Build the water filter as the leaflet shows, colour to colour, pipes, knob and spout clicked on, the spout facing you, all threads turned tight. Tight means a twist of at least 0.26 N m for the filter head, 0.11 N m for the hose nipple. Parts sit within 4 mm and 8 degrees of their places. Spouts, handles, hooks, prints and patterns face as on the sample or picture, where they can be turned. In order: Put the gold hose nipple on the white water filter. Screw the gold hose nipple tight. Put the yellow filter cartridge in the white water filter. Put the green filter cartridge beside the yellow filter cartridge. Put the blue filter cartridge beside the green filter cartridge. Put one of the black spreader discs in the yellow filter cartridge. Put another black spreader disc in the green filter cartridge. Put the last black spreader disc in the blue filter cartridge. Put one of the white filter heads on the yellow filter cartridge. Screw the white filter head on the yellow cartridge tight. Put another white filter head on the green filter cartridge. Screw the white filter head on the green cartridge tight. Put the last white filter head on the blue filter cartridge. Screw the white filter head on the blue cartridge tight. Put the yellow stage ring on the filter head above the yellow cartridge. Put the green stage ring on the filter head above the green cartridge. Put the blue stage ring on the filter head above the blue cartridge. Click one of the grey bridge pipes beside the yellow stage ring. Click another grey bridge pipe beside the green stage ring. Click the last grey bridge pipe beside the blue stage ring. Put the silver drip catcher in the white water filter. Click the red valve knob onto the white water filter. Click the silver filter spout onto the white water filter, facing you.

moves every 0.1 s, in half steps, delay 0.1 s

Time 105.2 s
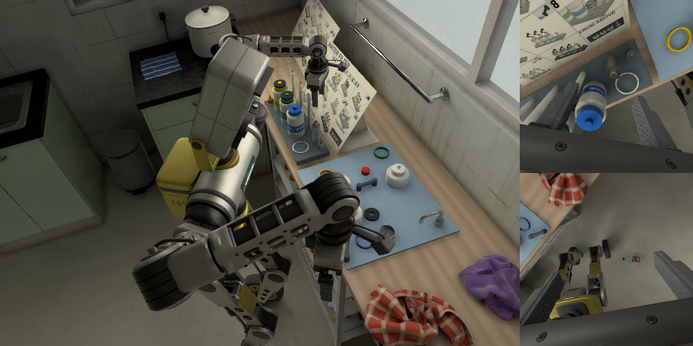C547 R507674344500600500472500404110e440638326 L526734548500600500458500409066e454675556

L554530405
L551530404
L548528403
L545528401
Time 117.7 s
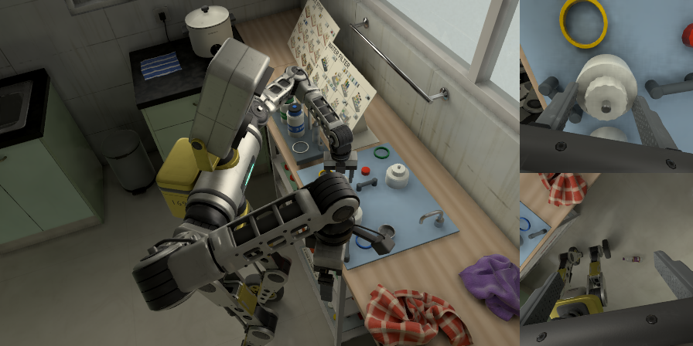C547 R507674344500600500472500404110e440638326 L535776484500600500599500488066e503706547

hold
L500500500498500501474
hold
hold
hold
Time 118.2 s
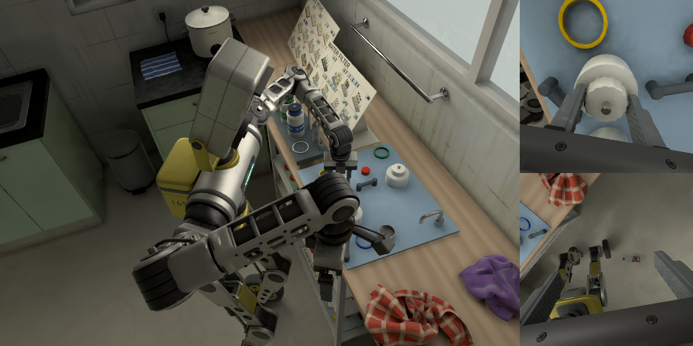C547 R507674344500600500472500404110e440638326 L535776484500600500599500488046e503706547

hold
hold
L500486500500496500500
L498472501500494500500
L500452507500488500500
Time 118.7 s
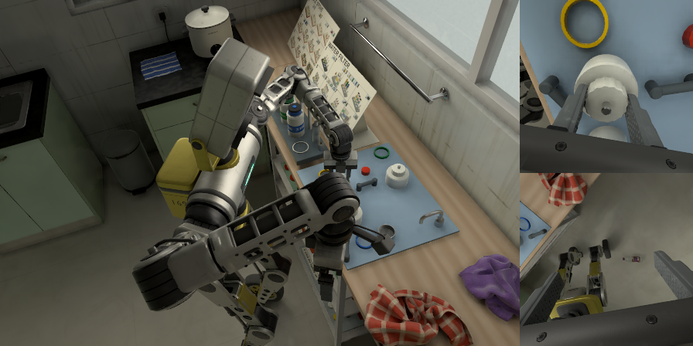C547 R507674344500600500472500404110e440638326 L535773484500600500599500490046e502705547

L499436519500480500500
L498426540500474500500
L494426559500468500500
L491432577500464500500
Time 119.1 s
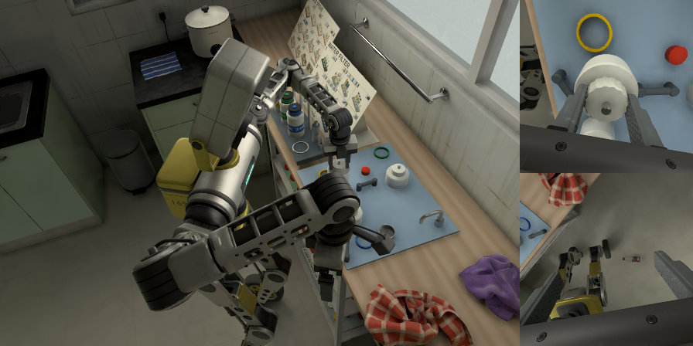C547 R507674344500600500472500404110e440638326 L534758492500600499600500509046e495696552

L490438587500464500500
L488442592500462500500
L486442593500462500500
L483442595501464502500e416460507
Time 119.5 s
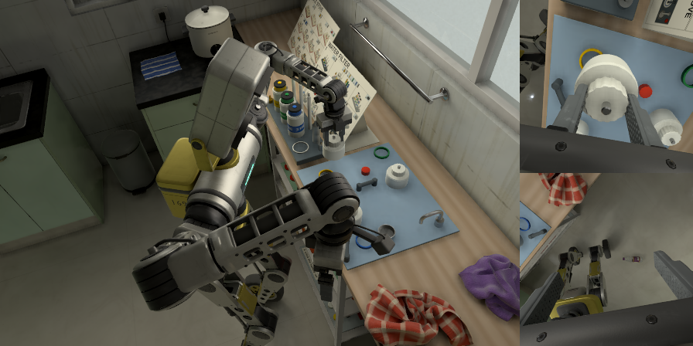C547 R507674344500600500472500404110e440638326 L532745512501600499593500537046e476682557

L481442596501464502500e419466500
L479442595500462500500e427468493
L475442593503462501500e435474491
L473444594502464499500
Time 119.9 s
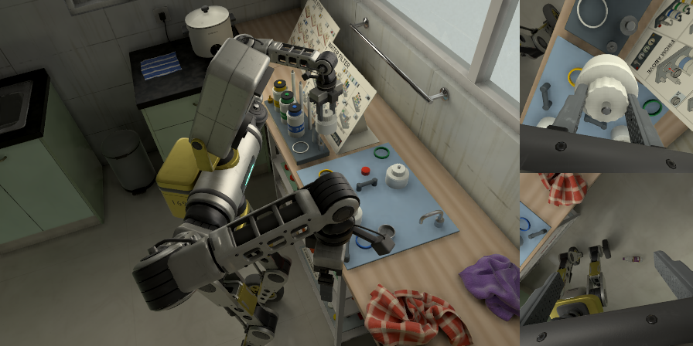C547 R507674344500600500472500404110e440638326 L528734530500600499581500558046e462677557

L471448595500466500500
L469454594500464500500
L466462593501464502500
L461474596501464502500e466492489
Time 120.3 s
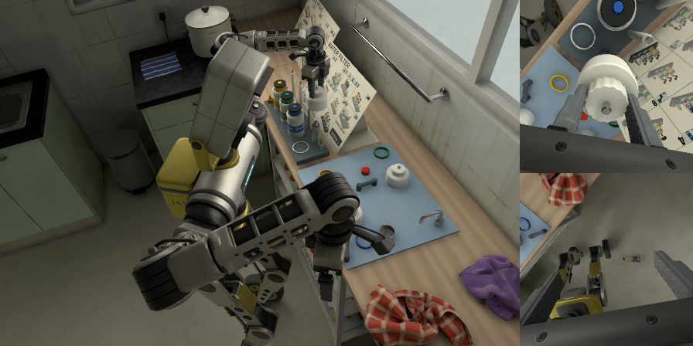C547 R507674344500600500472500404110e440638326 L520722553500600499560500580046e448671554

L456486597501462502500e469496490
L454496598502462499500e473496490
L452500597502462499500e477500492
L448500594500462500500
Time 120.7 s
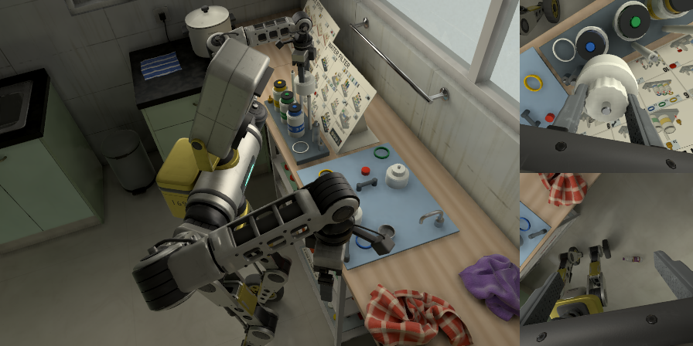C547 R507674344500600500472500404110e440638326 L511720574501600499535500594046e442671552

L445500594501462502500
L441500594501462502500
L439500590503462501500
L443510581503466501500
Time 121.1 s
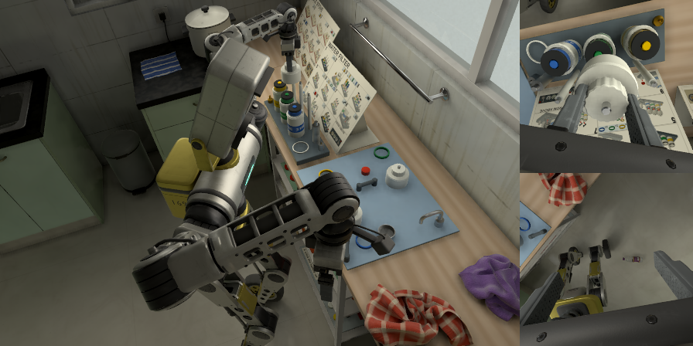C547 R507674344500600500472500404110e440638326 L498721595500600499506501600046e441670551

L450520570500470500500
L463534551500478500500e505522509
L475542533501486502500
L487540514501492502500
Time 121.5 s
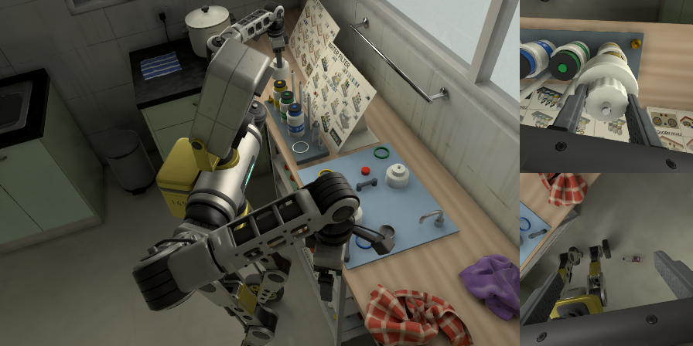C547 R507674344500600500472500404110e440638326 L490726606500600499490501599046e442673552

L498530504
L500516500
L502504499
hold
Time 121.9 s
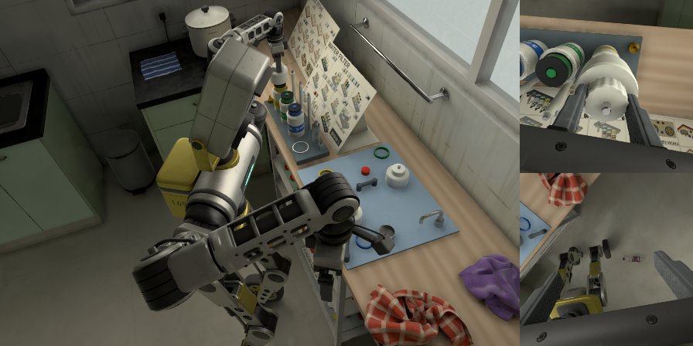C547 R507674344500600500472500404110e440638326 L489732607500600500488500599046e442675553

hold
L499508498
L501518497
L502526499
L502532499
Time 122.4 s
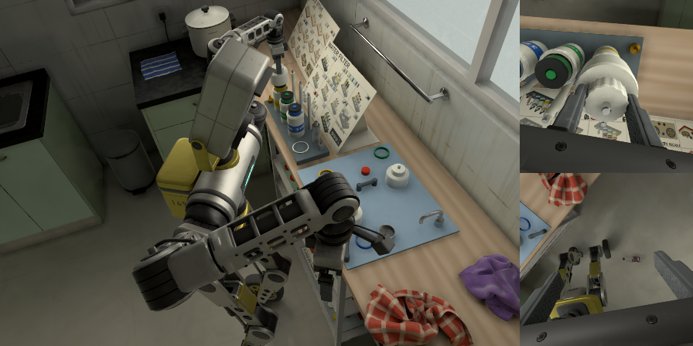C547 R507674344500600500472500404110e440638326 L489734607500600500488500599046e442676553

L500538500
L500538500
L500530500
L502518499
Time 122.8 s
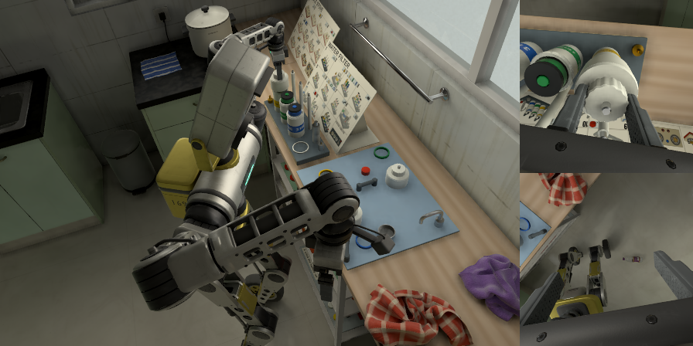C547 R507674344500600500472500404110e440638326 L489741607500600500487500599046e442678553

L502508499e495512499
Le498508501
hold
hold
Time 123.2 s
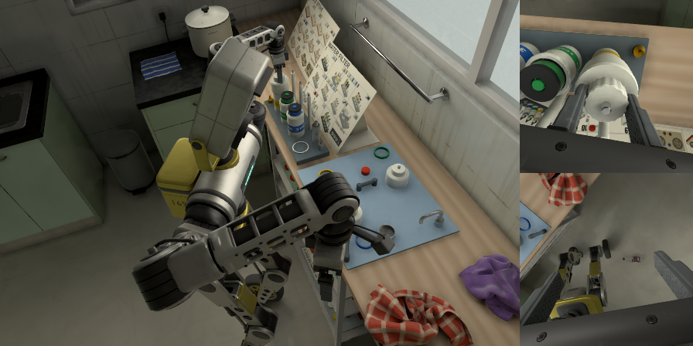C547 R507674344500600500472500404110e440638326 L489744607499600500488500599046e441680554

L502500499501546497500
L502500499499592498500
L502500499500610500500e496514500
L502500499500610500500
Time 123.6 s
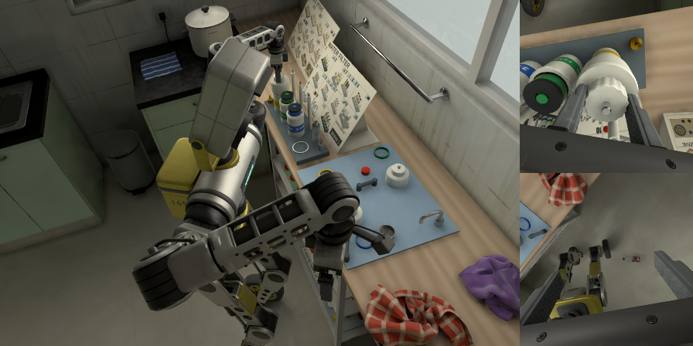C547 R507674344500600500472500404110e440638326 L489744607500600500530500595046e441681554

L501500497500610500500
L501500497500610500500
L501500497500610500500e496514500
L501500497500610500500
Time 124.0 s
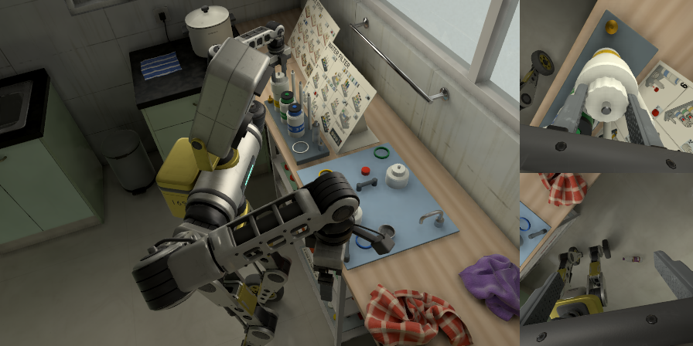C547 R507674344500600500472500404110e440638326 L489744607500600500590500543046e440683554

L501500497500610500500
L501500497500610500500
L501500497500610500500e495514499
L501500497500610500500
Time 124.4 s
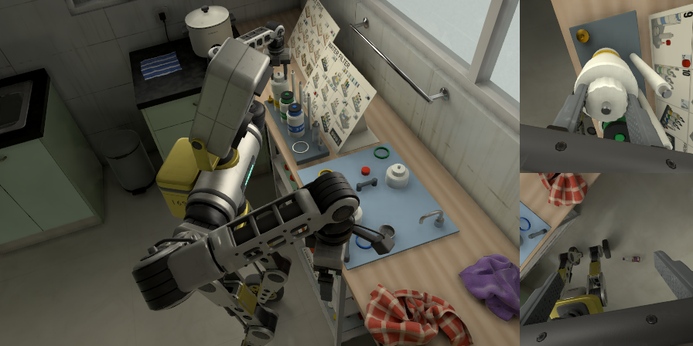C547 R507674344500600500472500404110e440638326 L489744607500600500593500463046e440685554

L499500498500610500500
L499500498500610500500
L499500498500610500500e497508499
L499500498500610500500
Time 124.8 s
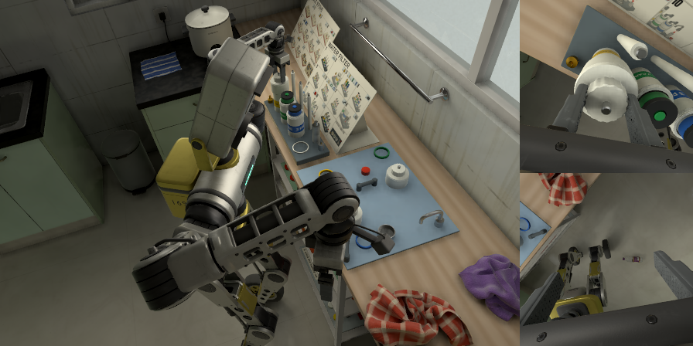C547 R507674344500600500472500404110e440638326 L489744607500600500536500407046e440686554

L499500498500610500500
L499500498500610500500e497506499
L499500498500610500500
L499500498500610500500
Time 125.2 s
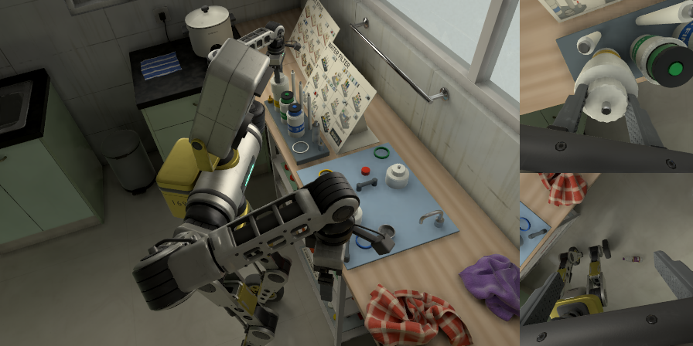C547 R507674344500600500472500404110e440638326 L489744607500600500456500410046e440687554

L499500498500610500500e497508499
L499500498500610500500
L499500498500610500500
L500500500500610500500e500506500
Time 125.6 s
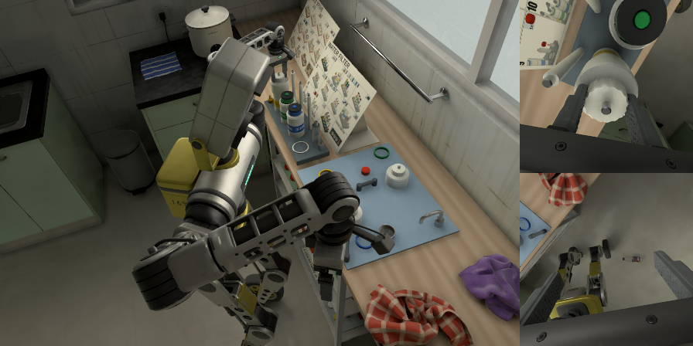C547 R507674344500600500472500404110e440638326 L489744606500600500404500471046e440688554

L500500500500610500500
L500500500500602500512
L500500500500564500500
L500500500500524500500
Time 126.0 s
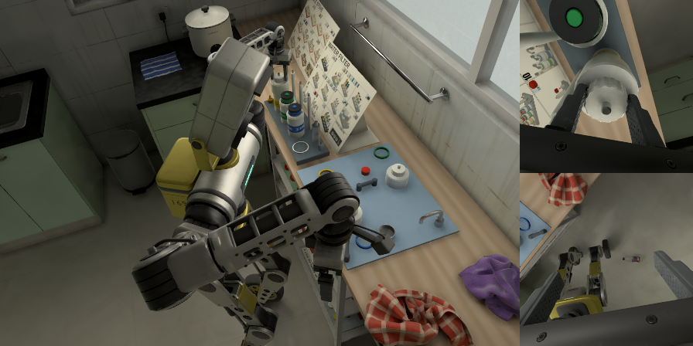C547 R507674344500600500472500404110e440638326 L489744606500600500410500545058e440688554

hold
L500500500500492500500
L500500500500454500500e496508498
L500500500500414500500
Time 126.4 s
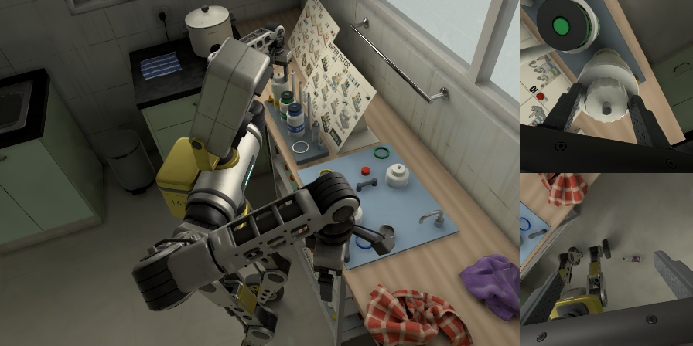C547 R507674344500600500472500404110e440638326 L489744606500600500412500547058e440688554

L498500501500396500500
L498500501500392500500
L500500500500392500500e500498500
L500500500500392500500
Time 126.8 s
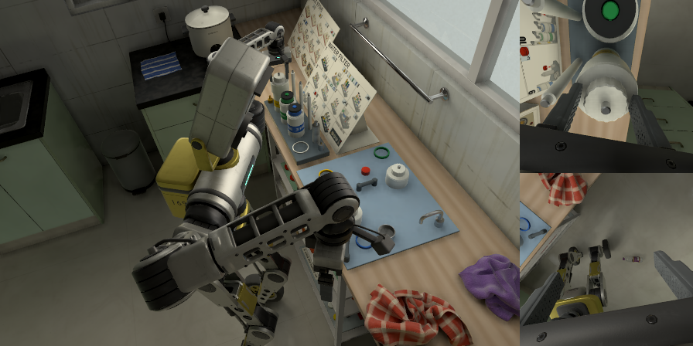C547 R507674344500600500472500404110e440638326 L489744607500600500405500468058e440688554

L500500500500392500500
L500500500500392500500e500498500
L500500500500392500500
L500500500500392500500
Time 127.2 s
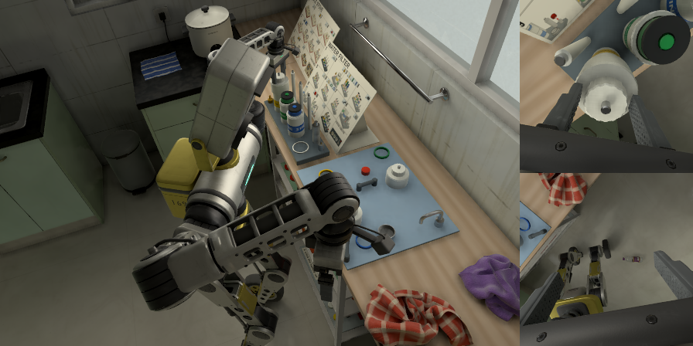C547 R507674344500600500472500404110e440638326 L489744607500600500449500414058e440687554

L500500500500392500500e500498500
L500500500500392500500
L500500500500392500500
L500500500500392500500e500496500
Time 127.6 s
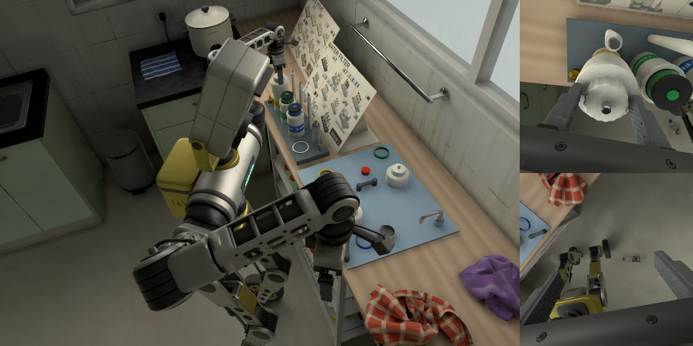C547 R507674344500600500472500404110e440638326 L489744607500600500536500407058e440686554

L500498500500392500500
L500500500500392500500
L500500500500392500500e499496498
L500500500500392500500
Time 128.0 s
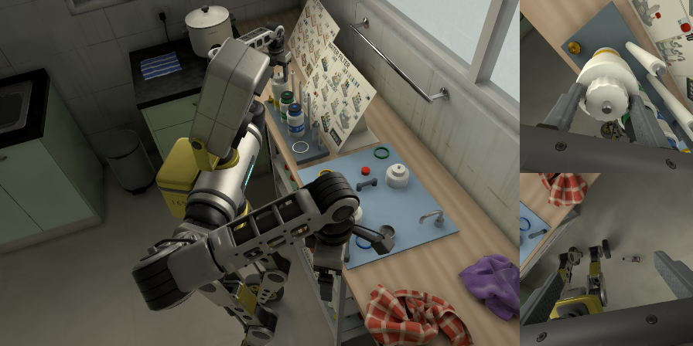C547 R507674344500600500472500404110e440638326 L489744607500600500588500453058e440684554

L500498500500392500500
L500500500500392500500e500496500
L500500500500392500500
L500500500500400500500
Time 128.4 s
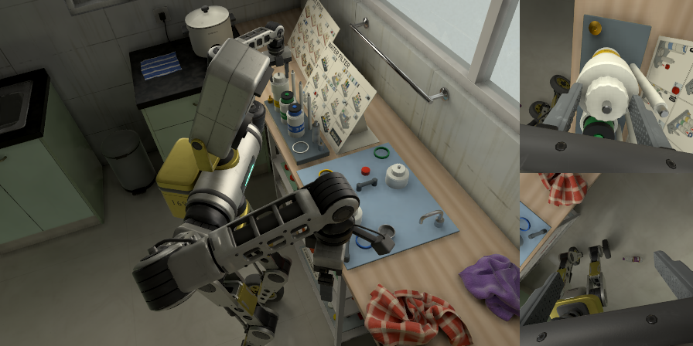C547 R507674344500600500472500404110e440638326 L489744607500600500591500540058e440683554

L500500500500438500500
L500500500500478500500
L500500500500496500500
L500500500500500500483
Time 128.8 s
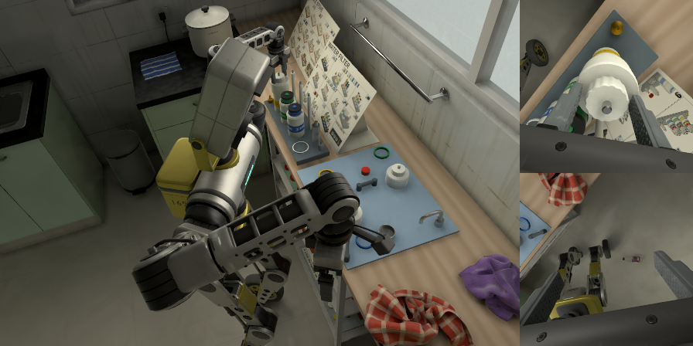C547 R507674344500600500472500404110e440638326 L489744607500600500570500572058e440682554

hold
hold
hold
L499500498500508500500
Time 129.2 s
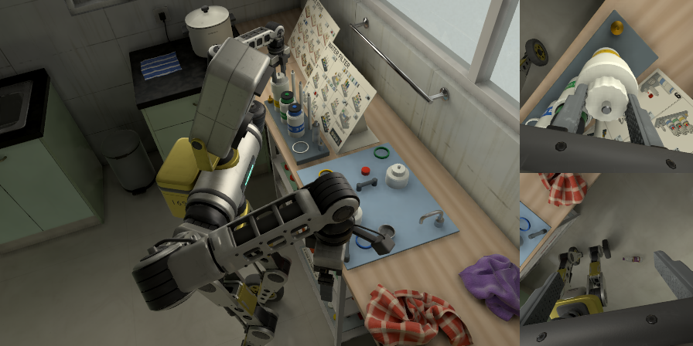C547 R507674344500600500472500404110e440638326 L489744607500600500570500572046e440682554

L499500498500546500500e498508501
L499500498500586500500
L499500498500604500500
L499500498500608500500e499514503
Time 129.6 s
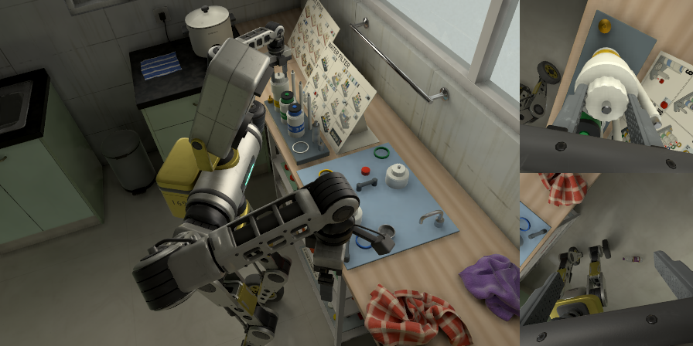C547 R507674344500600500472500404110e440638326 L489744607500600500596500527046e440683554

L500500500500610500500
L500500500500610500500
L499500498500608500500
L499500498500608500500e497506499
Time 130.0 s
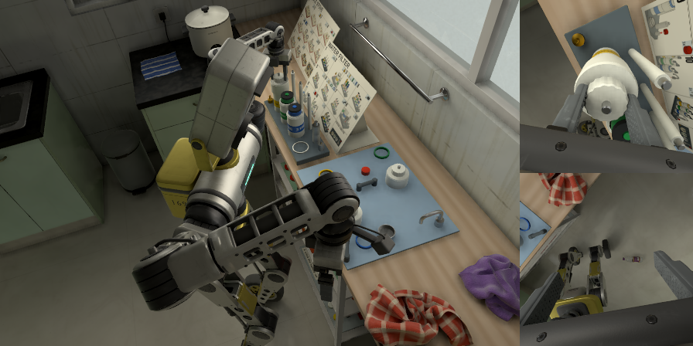C547 R507674344500600500472500404110e440638326 L489744607500600500586500449046e440685554

L499500498500608500500
L500500500500608500500e501510502
L500500500500608500500
L500500500502610499500
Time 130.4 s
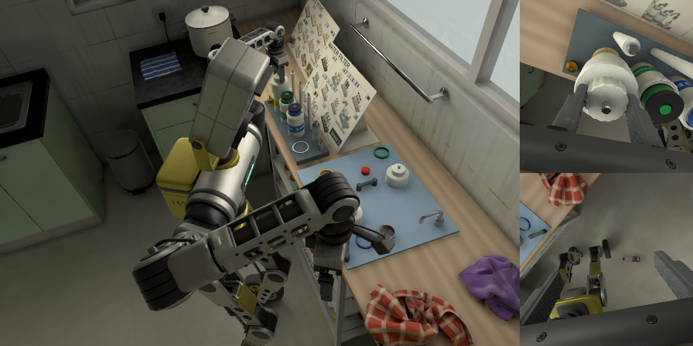C547 R507674344500600500472500404110e440638326 L489744607500600499523499403046e440686554

L499500498502610499500e495506499
L500500500502608499500
L500500500502608499500
L500500500502608499500e498510501
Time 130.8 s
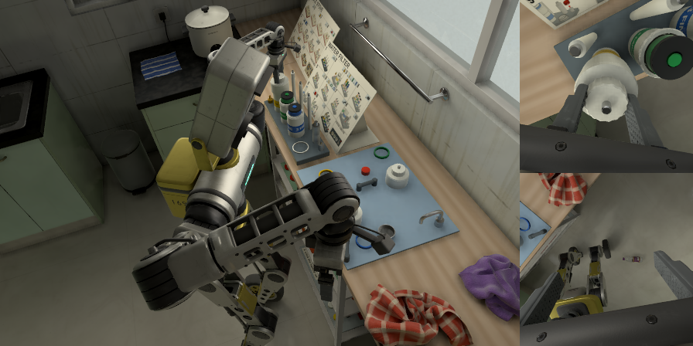C547 R507674344500600500472500404110e440638326 L489745607500600499445499417046e440687554

L500500500502608499500
L499500498502608499500
L499500498502608499500
L499500498500608500500e497510499
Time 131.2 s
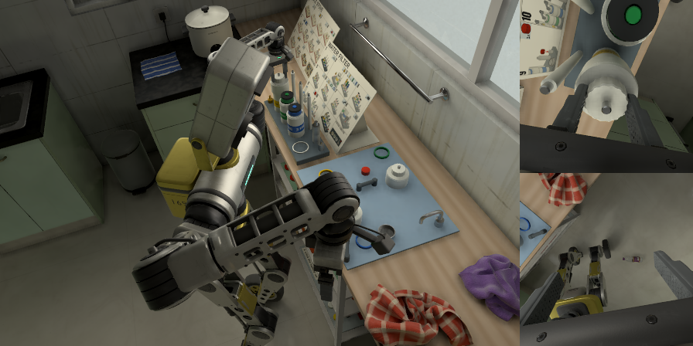C547 R507674344500600500472500404110e440638326 L489745607500600500402500482046e440688554

L499500498500608500500
L499500498499602498500
L499500498499564498500
hold
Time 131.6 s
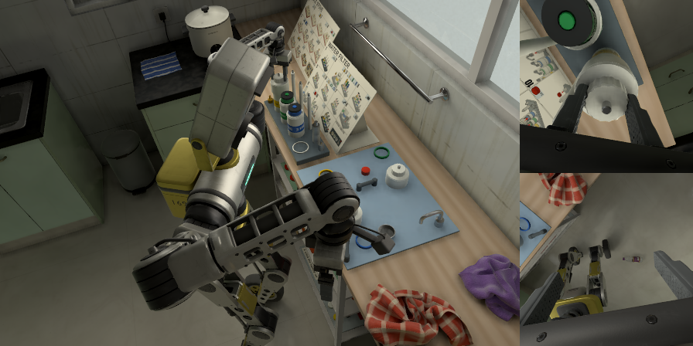C547 R507674344500600500472500404110e440638326 L489745607500600500411500545046e440689554

L499500498499504498500
hold
hold
L499500498499498498512
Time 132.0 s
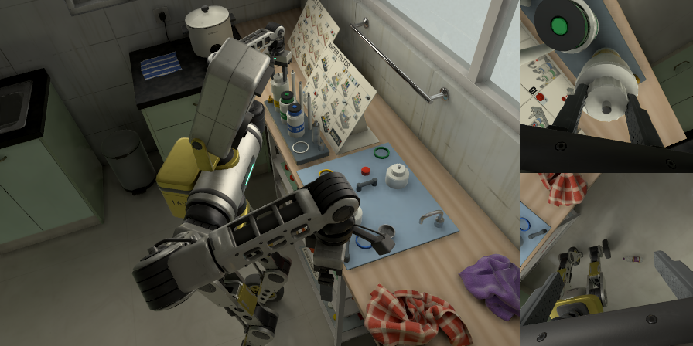C547 R507674344500600500472500404110e440638326 L489745607500600500413500549046e440688554

hold
hold
hold
L501500502500492500500
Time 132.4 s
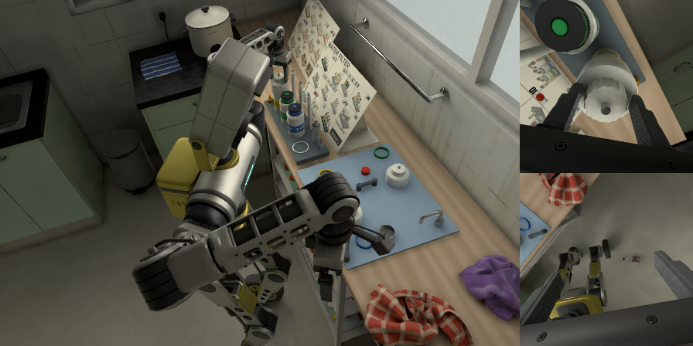C547 R507674344500600500472500404110e440638326 L489745606500600500413500549058e440689554

L500500500500454500500
L500500500500414500500e500500500
L500500500500396500500
L500500500500394500500e500498500
